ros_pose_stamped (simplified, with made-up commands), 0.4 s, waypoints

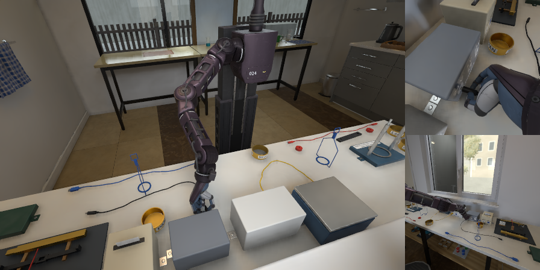R 584 -406 34, 52 35 -78, 0 -91 -40, 2, tips 15 27 90, 16 46 92, 6 38 53, -9 36 47, -19 35 43. Base. Camera 926 -492 616, -79 19 -58, 26 97 -4
pose: {position: {x: 0.5835, y: -0.4064, z: 0.0341}, orientation: {x: -0.943, y: 0.056, z: -0.262, w: 0.199}}
gripper: {position: 0.0017}
thumb: {thumb_x: 0.0145, thumb_y: 0.0274, thumb_z: 0.0903}
index: {index_x: 0.0155, index_y: 0.0455, index_z: 0.0922}
middle: {middle_x: 0.0059, middle_y: 0.0379, middle_z: 0.0526}
ring: {ring_x: -0.0089, ring_y: 0.0360, ring_z: 0.0472}
little: {little_x: -0.0188, little_y: 0.0349, little_z: 0.0425}
base: {forward: 0.0000, left: 0.0000, turn_left: 0.000}

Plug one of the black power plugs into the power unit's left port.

pose: {position: {x: 0.5968, y: -0.4000, z: 0.0371}, orientation: {x: -0.942, y: 0.053, z: -0.264, w: 0.201}}
gripper: {position: 0.0000}
thumb: {thumb_x: 0.0185, thumb_y: 0.0513, thumb_z: 0.0741}
index: {index_x: 0.0226, index_y: 0.0202, index_z: 0.0690}
middle: {middle_x: 0.0058, middle_y: 0.0379, middle_z: 0.0525}
ring: {ring_x: -0.0091, ring_y: 0.0362, ring_z: 0.0471}
little: {little_x: -0.0185, little_y: 0.0349, little_z: 0.0424}
base: {forward: -0.0001, left: 0.0000, turn_left: 0.000}
